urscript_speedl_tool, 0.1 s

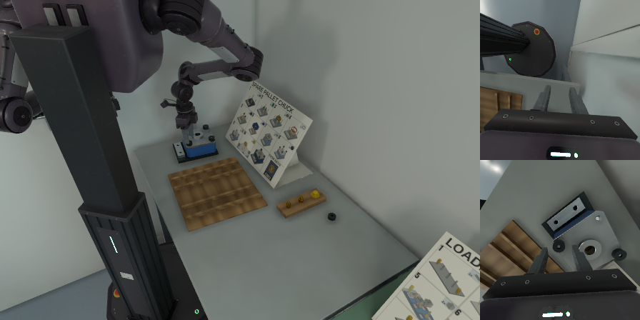R -230 728 1106, 0 100 0, 19 0 98, 48. L -513 650 1056, 0 100 0, -52 0 86, 37. Base. Camera 1590, -1 61 79, 100 2 0

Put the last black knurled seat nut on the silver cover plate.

speedl(in_tool([-0.126, -0.053, -0.043, 0.00, -0.01, 0.22]), a=5) # right
rq_move(144) # right
speedl(in_tool([0.003, 0.003, 0.001, 0.00, 0.00, 0.00]), a=5) # left
rq_move(170) # left
set_base([0.000, 0.000, 0.00])
